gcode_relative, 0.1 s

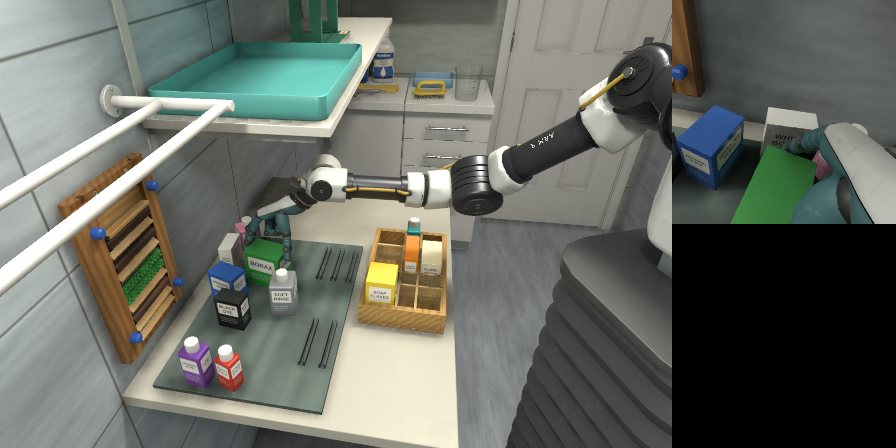R 567 -515 94, 25 33 -91, 81 -59 1, 89, tips 15 -4 125, 23 101 126, 6 98 125, -10 40 64, -21 40 57. Base. Camera 571 344 696, -16 -83 -54, -98 20 -2

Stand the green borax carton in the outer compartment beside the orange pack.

G91 G1 X0.3 Y0.0 Z6.8 A0.0 B0.0 C0.0 S73.0
M100 (ring) 0.1 -0.4 -0.9
